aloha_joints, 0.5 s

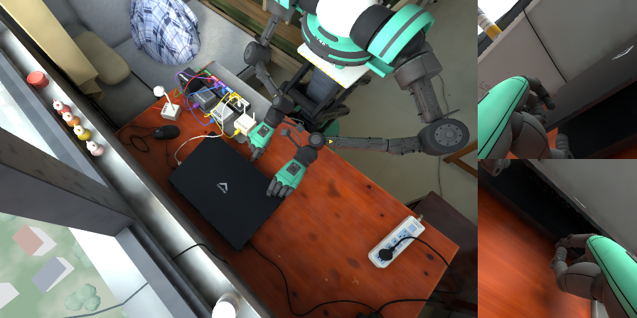R joints 42 7 -63 98 -10 -80 57, 504 94 1, 22 1 -98, 96 14 22, 0, tips 33 78 95, 29 108 122, 5 40 64, -10 38 59, -22 37 55. L joints 70 67 -86 118 -4 -58 94, 581 260 64, 50 8 -86, -85 -13 -51, 23, tips 17 -20 107, 16 -73 108, 6 -44 74, -10 -40 66, -22 -39 60. Torso joints 208. Base. Camera 805 384 878, -24 -33 -91, -77 64 -3
[1.217, 1.174, -1.498, 2.052, -0.075, -1.017, 1.649, 0.24, 0.017, -0.020, 0.107, 0.016, -0.073, 0.108, 0.006, -0.044, 0.074, -0.010, -0.040, 0.066, -0.022, -0.039, 0.060, 0.733, 0.119, -1.094, 1.713, -0.171, -1.388, 0.993, 0.00, 0.033, 0.078, 0.095, 0.029, 0.108, 0.122, 0.005, 0.040, 0.064, -0.010, 0.038, 0.059, -0.022, 0.037, 0.055, 0.208, 0.000, 0.000, 0.000]

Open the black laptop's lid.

[1.217, 1.169, -1.499, 2.041, -0.073, -1.011, 1.648, 0.24, 0.016, -0.020, 0.107, 0.016, -0.073, 0.108, 0.006, -0.044, 0.074, -0.010, -0.040, 0.065, -0.021, -0.039, 0.059, 0.710, 0.118, -1.106, 1.654, -0.209, -1.323, 1.028, 0.00, 0.033, 0.078, 0.095, 0.032, 0.132, 0.108, 0.005, 0.040, 0.064, -0.010, 0.038, 0.059, -0.021, 0.037, 0.054, 0.208, 0.000, 0.000, 0.000]
